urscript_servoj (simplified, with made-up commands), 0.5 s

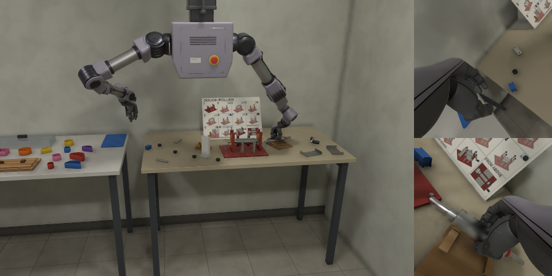R joints 7 37 49 80 -44 -71, 389 -553 30, 0 0 -100, 94 35 -1, 33, tips 15 23 124, 23 71 125, 5 72 126, -13 72 122, -33 68 109. L joints -46 62 126 25 -32 26, 318 385 231, 1 0 -100, -94 34 -1, 31, tips 15 -24 124, 23 -70 125, 5 -70 125, -13 -70 121, -33 -71 109. Torso joints 682. Base. Camera -1705 187 822, 93 -12 -34, -13 -99 0
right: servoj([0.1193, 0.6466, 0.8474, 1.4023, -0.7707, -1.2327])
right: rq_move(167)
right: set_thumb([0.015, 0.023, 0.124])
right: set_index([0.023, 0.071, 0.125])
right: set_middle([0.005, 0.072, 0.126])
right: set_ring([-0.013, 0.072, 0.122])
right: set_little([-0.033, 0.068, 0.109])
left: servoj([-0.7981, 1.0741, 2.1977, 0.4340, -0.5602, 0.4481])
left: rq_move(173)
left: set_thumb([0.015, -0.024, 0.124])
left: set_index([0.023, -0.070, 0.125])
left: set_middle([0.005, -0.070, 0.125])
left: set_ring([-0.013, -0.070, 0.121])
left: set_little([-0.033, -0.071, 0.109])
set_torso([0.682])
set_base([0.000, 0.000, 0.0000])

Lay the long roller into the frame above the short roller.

right: servoj([-0.0194, 0.7189, 1.1093, 1.3493, -0.7685, -1.0056])
right: rq_move(206)
right: set_thumb([0.017, 0.053, 0.114])
right: set_index([0.022, 0.054, 0.120])
right: set_middle([0.005, 0.062, 0.123])
right: set_ring([-0.013, 0.067, 0.121])
right: set_little([-0.033, 0.066, 0.109])
left: servoj([-0.7934, 1.0676, 2.1984, 0.4396, -0.5654, 0.4384])
left: set_index([0.022, -0.070, 0.125])
left: set_middle([0.005, -0.069, 0.125])
left: set_ring([-0.012, -0.070, 0.121])
set_base([0.000, 0.000, 0.0001])
